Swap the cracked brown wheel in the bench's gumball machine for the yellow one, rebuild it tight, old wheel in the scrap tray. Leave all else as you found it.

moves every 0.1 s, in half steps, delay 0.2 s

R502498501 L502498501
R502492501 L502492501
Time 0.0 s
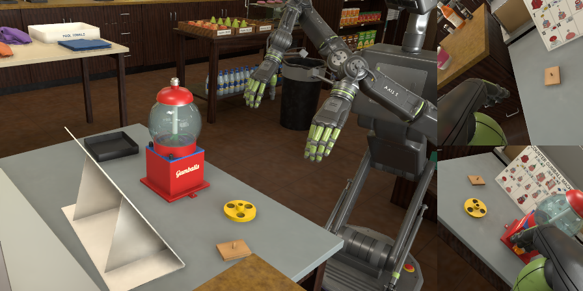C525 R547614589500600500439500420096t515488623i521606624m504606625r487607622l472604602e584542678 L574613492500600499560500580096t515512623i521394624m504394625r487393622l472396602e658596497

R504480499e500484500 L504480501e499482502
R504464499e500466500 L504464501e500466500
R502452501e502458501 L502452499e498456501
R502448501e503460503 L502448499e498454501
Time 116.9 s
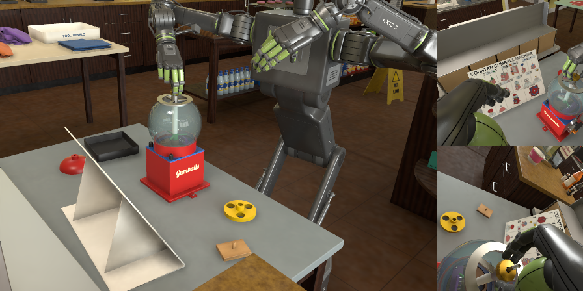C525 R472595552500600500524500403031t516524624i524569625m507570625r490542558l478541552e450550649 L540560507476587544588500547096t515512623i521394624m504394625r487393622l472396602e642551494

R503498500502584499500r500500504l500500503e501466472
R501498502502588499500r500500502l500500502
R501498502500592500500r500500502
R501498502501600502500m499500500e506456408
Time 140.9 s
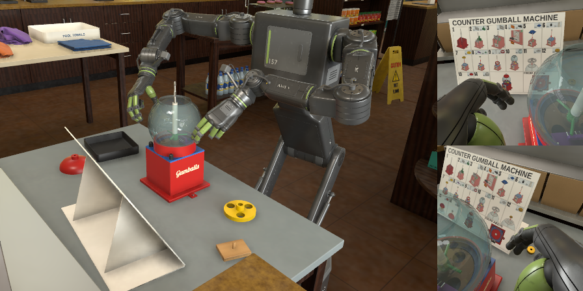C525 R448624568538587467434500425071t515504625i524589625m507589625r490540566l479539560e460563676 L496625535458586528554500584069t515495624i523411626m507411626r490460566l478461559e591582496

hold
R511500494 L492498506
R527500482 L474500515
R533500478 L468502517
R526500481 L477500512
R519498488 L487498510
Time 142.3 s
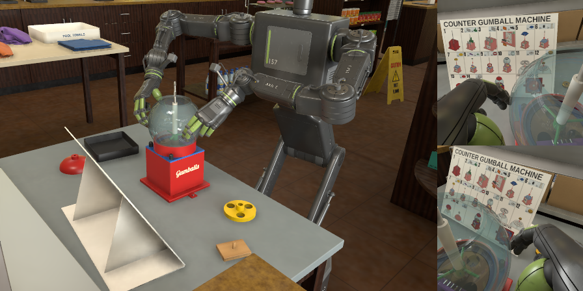C525 R454625563538587467434500425071t513504624i522590625m507589625r490540566l479539560e458564673 L488626538458586527554499584070t512496624i522411625m507411626r490460566l478461559e583584499

R509468496 L499468506t503491500i501505500m500505499r500499499l501500499e490476497
R509450496t506501500i503499501 L499450506t503480499i500510500m500510498r500500497l501500497
R510434497i503498501 L499434506t503473497i500515500m500512498
R512422496 L499420506498502501500t504482499i501511501m500505500r500500497
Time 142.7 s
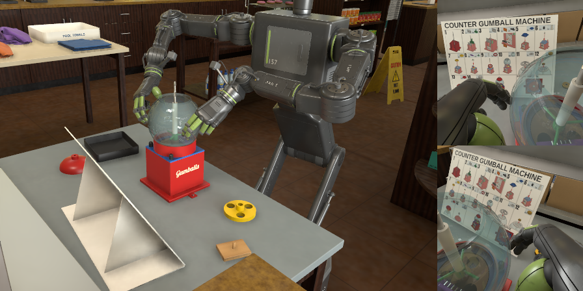C525 R454623563538587467434500425071t513504624i523590625m507589625r490540566l479539560e458563673 L488624538458587527554499584069t513495625i523410625m507411626r490460566l478461559e583581499

R511414494t506500500 L499410506t505494500i501507500m500498501r500500497l501499498
R509410496 L500408507t505502501i501504500m500494501l501499498e489444496
R509410496i503497500 L500410507t505504501i502503500m500494501r500500497l500499498
R511410494 L499410506t505505500i502501500m500495500r500500497l500500498
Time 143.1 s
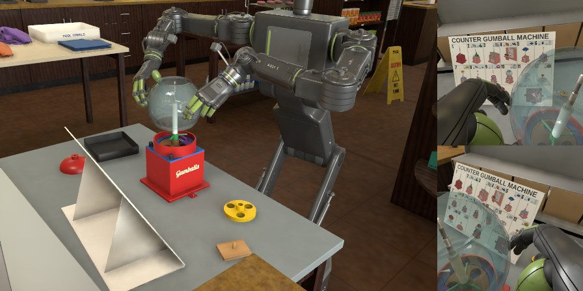C525 R454607564537587467434500425071t514504624i523590626m507589625r490540566l479539560e459562675 L488607538458587527553500585051t510483624i522412626m506421625r490460562l479461556e581573497

R512410493t506501501i502498500 L501410504t505505500m500496500r500499498l500499498
R514412489t507502501e490486480 L507410502t505505500i502500500r499498500l500499500
R527416480 L518414494t505505500i502499500m500498500r499499501l500500501
R542420466498494501500i501499500 L534422482501500502500r500500502l500501502
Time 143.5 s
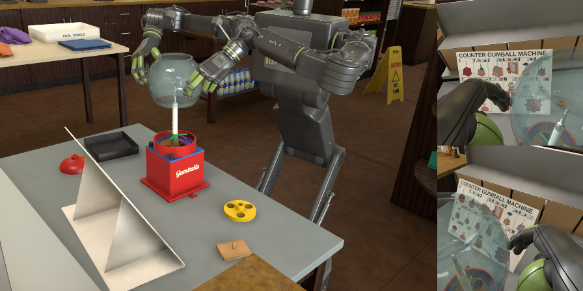C525 R454588563537587467434500425071t514503624i524589625m507589625r490540566l479539560e459560674 L489589538458587527553500585059t510487624i522413625m507414625r491460559l479460553e580562497

R560438450500492500500t507503501e476474441 L556442468501496502500t504503500i502500500r500500503l500501502
R576460435499492498500e473470430 L574460455501496502500m500499500l500501502e570484477
R588476427500492500500i501500500e474472419 L585478446501496502500t504503500r500500502l501500502e588494474
R592490426500490500500t507504500e477474412 L588490444500494500500r500500502e596502478
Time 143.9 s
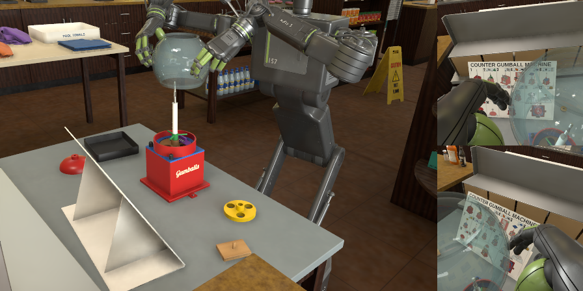C525 R459574559538587468435500424071t515503624i524588625m507589625r490540566l479539560e454556665 L494575534457587526552500585064t511491624i522411625m507412625r490459560l478460555e586554494

R592496426499490498500t503507500i500497500m500496500r500500499l500500499e483474408 L588496444500494500500l501500501
R589496426499492498500t501516500i499492500m500492500r500500497l501501498 L586498445500494500500t503502501l500500501
R589500426500492500500t502523499i499488500m500489499l501500497 L588502447500496500500
R589506426498490501500t503517499i500491500m500495499r500500497l501501497 L588506447500494500500
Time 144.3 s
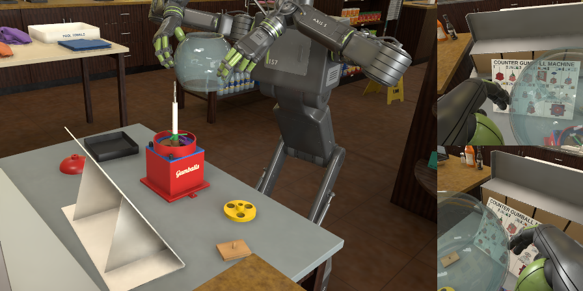C525 R478570542540587471441500420070t515504624i524589625m507589625r490540566l479539560e450550648 L514571519456586523546500589067t512493624i522410625m507412625r490459563l479460557e608554489

R588514427497490500500t504508500i501495500m500501500r500500497 L586516445501494502500
R586526431499490498500t505501500i501497500m500505501r500500497l501500498e513492400 L583528448501494502500
R581542434500492500500t505498500i501498500m500505501r500500497l500500498e516498405 L577542452500494500500r500501501
R574556439500492500500t505497500i501499500m500504500r500500497l500500498e518512411 L570554457498494501500
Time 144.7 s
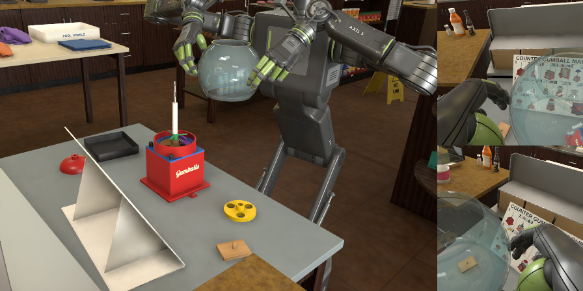C525 R494572529541587473445500417055t511514624i522587625m507580624r490540563l479539557e449547626 L531572508454586521541500591068t512494624i521410625m507412625r490459564l479460558e632559491

R565568446499492498500t505497500i501500500r500501498e520528420 L560568463498496501500
R556580455499492498500t505497500m500502500r499501500l500501500e520540430 L550580470500496500500
R548590464499492498500i502501500r500501502l500500501e516546445 L542588476500496500500
R541596472499492498500t504497501l500500502 L534594482500496500500
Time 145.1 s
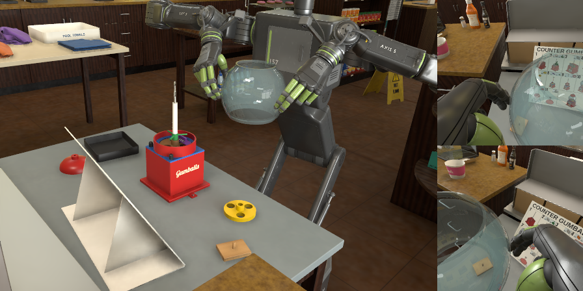C525 R511584513543587476450500413061t511510624i522587625m507586625r490540559l479540554e453549607 L549585495453586518536500593068t512494624i522410625m507412625r490460565l479460558e654564500

R536598475497492500500m500501500r500500503 L529596486500496500500
R534598475497494500500l500500502 L528598487498496501500
R534600475500494500500t504498500i502501500e524562462 L528600487498496501500
R535600476500492500500r500500501e528560464 L528598487500496500500
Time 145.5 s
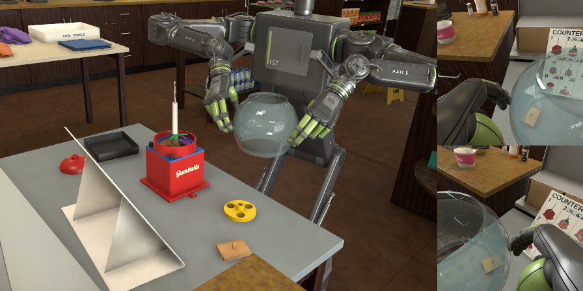C525 R519605506544587477454500411065t511508624i522587625m507587625r490541561l479540556e457560597 L558606490453587517532499595068t512495624i522411625m507412625r490460565l479460558e666567508

R535600476m500501500r500500501l501500501e530562467 L528598487501496502500
R535600476499494498500e534566469 L526600488501496502500
R533598478499492498500e538564471 L526598488498496501500
R533598478500492500500r500499501e542564473 L526596488498496501500
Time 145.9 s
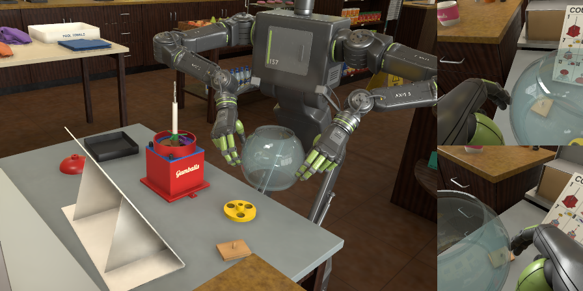C525 R525627500544587479457500410066t512507624i522588625m507588625r490541563l478540557e462574590 L565628485452586515529499596068t512495624i522411625m507412625r490460565l479460558e669569511

R530594480498494501500e545562476 L522592489500496500500
R525586486e540554483 L515584494500496500500
R517574492499496498500 L507574500
R512564499 L500566503
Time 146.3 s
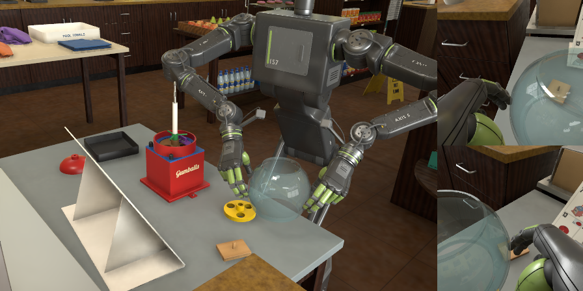C525 R531648494545587481461500408067t513506624i522588625m507589625r490540564l479540558e470587585 L571649481452587513525499597068t512495624i522411625m507412625r490460565l479460558e668574511

R507550502 L495550504
R507534502 L495532506e486518495
R507522502 L495520506
R504518502 L494516505
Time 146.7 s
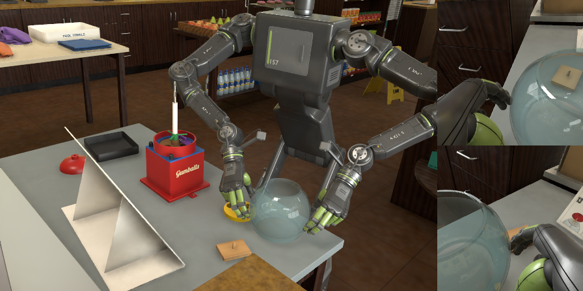C525 R532663493546587481462500408068t513506624i523589625m507589625r490540564l479540558e476596584 L573664480452587512524500597069t512495624i522411625m507412625r490460565l479460558e665582511

R507514502 L494512505
L494504505
hold
hold
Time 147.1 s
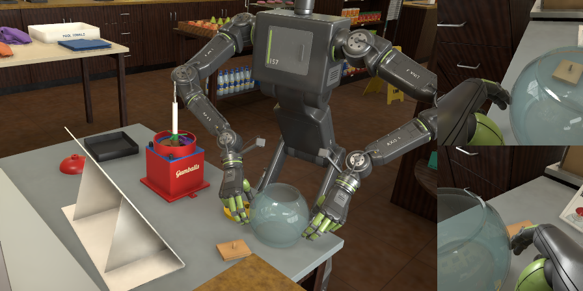C525 R533667493546587481462500408069t514505624i523590625m507589625r490540564l479540558e478599585 L572668481452587512524500597069t513495624i523411625m507412625r490460565l479460558e664584510

R505504504 L496502505
R505506504 L496504505
hold
hold
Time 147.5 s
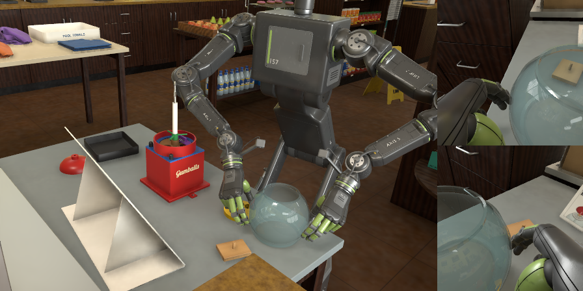C525 R533668493546587481462500408069t514505624i523590625m507589625r490540564l479540558e478599585 L572669481451587512524500597069t513495624i523411625m507412625r490460565l479460558e663584510

R504500502 L496500505
hold
R502500503 L498498504
R494500505 L507498502
R488498507 L514500499
R485498506l500499501 L516500498
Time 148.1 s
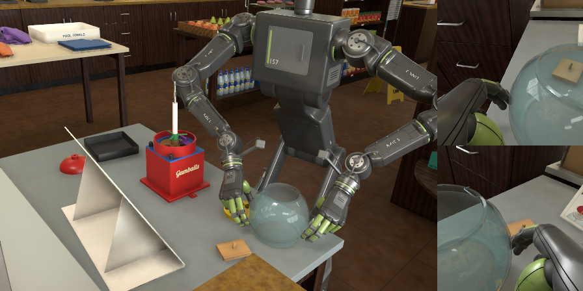C525 R532668493546587481462500408069t514505624i524590625m507589625r490540564l479540558e478599585 L573669481451587512524500597069t513496624i523411625m507412625r490460565l479460558e663585510

R485496506t500499500i500501500m500501500r500500502l500500502 L513496498t501501500i500499500m500499500r500500502l500500502
R482490509l500500502 L518488497
R478484511l500500501 L522484496r500500501
R485488506 L514486499l500501501
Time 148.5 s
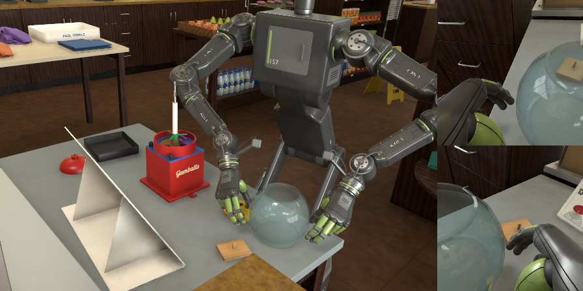C525 R529668494546587481462500407069t515505624i524589625m507589625r490540565l479539559e476599586 L576670480451586513525500597069t515495625i524411625m507411625r490460566l479460559e665584511

hold
R500498503
L500498500
R501494504e498492497 L500494503t500495500i500507500m500506500
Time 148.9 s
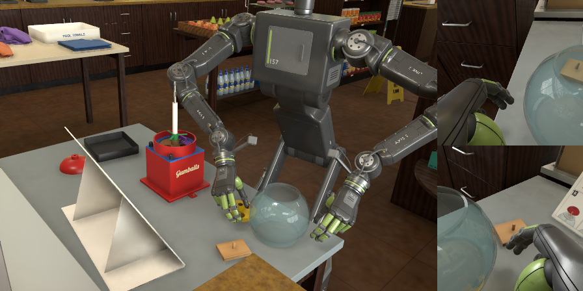C525 R527666495546587481462500407070t515505624i524589625m507589625r490540566l479539559e474597587 L578668479451586513525500597070t515496625i524411625m507411625r490460566l478461560e667581512

R501474512e487484502 L502472506499502498500t500489500i500513500m500512500
R501448522500502500500e474476512 L504446509498504497500t500489500i500513500m500512500
R502418536500504500500e461462522 L506426511496506498500t500490500i500512500m500512500
R503394548500504500500e455448526 L507416512498508497500t500491500i500505500m500505500
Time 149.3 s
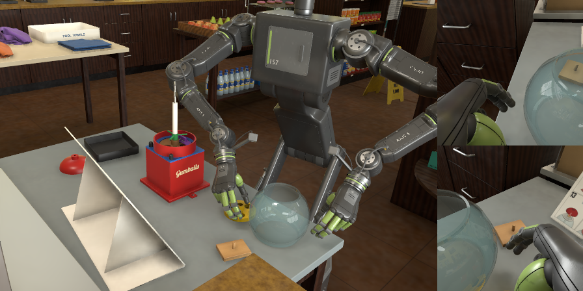C525 R527664496546587481462500407070t515505624i524589625m507589625r490540566l479539559e473595588 L579666479452587513525500597060t515491625i524417625m507416625r490460566l478461560e668579512

R502380553500504500500e455438526 L508412514496508495500t500491500i500504500m500505500
R504376555e459434526 L508414514496508495500t500497500i500503500m500504500
R504376555502504499500e465432524 L507414512496506495500i500500501m500501500
R504372555e471426522 L505414514498506497500t501488497i499506499m500506498r500500499l501500499
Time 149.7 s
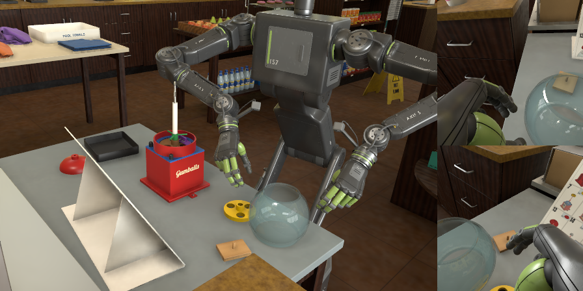C525 R527640506545587479459499409070t515505624i524589625m507589625r490540566l479539559e463585593 L581646482455589513530502595035t515478625i524428625m507428625r490460566l478461560e673568515

R504372555500504500500e476422521 L505414514498508497500t500498500i500501500m500501500r500499500l501500500
R504374555500504500500 L507414512496508495500t501485496i499508498m499507498r500500498l501499498
R504372555502504499500 L508414514495508496500t499504501i501498500m500498501r500500501l500499500
R504372555502504499500e490420527 L506414515496508498500m500498501
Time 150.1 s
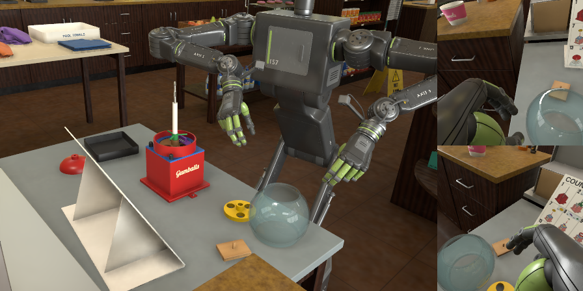C525 R528613518544587477456499410070t515505624i524589625m507589625r490540566l479539559e456570599 L582628484459590513535503594026t516472624i523432625m507432624r490460566l479461560e679559521

R504372555e493414530 L505414514498508497500i501496501r500500501l500500501e516476528
R499374556500502500500e494414539 L505414514496508495500
R491380564500504500500 L506416515496508495500
R481386574500504497500 L505414516496508495500
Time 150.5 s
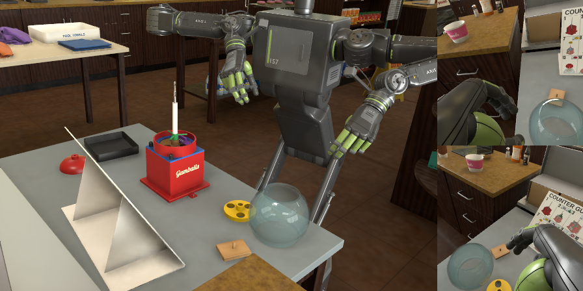C525 R528586530544587477454499411070t515505624i524589625m507589625r490540566l479539559e454553605 L584609486462592512540505591030t515475624i524430625m506430625r490460566l479460560e683552528

R465404586500504497500 L496414521496508495500
R446424595500504500500 L485418524496508495500
R429448603500504500500 L473426530496510495500
R419470603500504497500 L461436534497510492500
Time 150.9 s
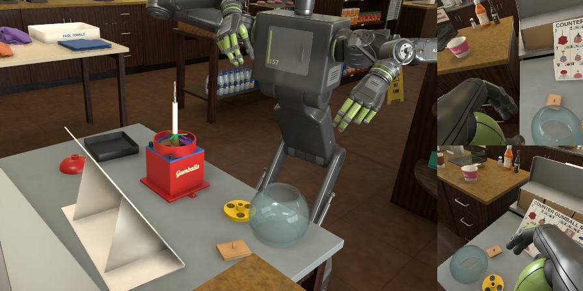C525 R524566544543587475451499413070t515505624i524589625m507589625r490540566l479539559e452540621 L585593489466593511545506589030t515475624i524430625m506430625r490460566l479461560e684550532

R414484602500504497500 L447450540497510492500
R407496600 L437462540495510494500
R402506593500504500500 L431476542496508495500e394552395
R398516587 L428488541496508495500e380540407
